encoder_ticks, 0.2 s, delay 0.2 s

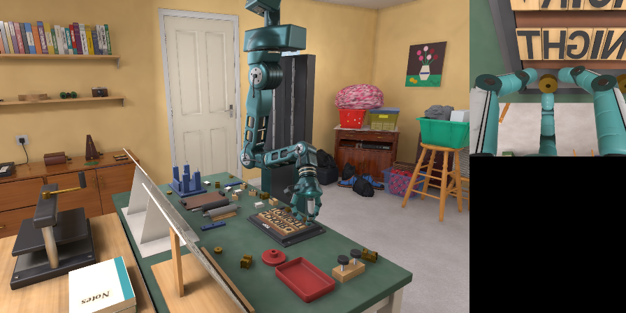R joints -82 -18 130 -27 -82 -139, 164 225 35, 0 0 -100, -80 -60 0, 32, tips 0 -24 152, 21 12 152, -21 12 152. Torso joints 742. Base. Camera 1060 601 526, -76 -59 -26, -61 79 -3
1119,1846,3524,1736,1114,469,32,0,-24,152,21,12,152,-21,12,152,742,0,0,2048

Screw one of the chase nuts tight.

1109,1872,3582,1738,1052,418,36,0,-26,152,22,13,152,-23,13,152,742,0,0,2048
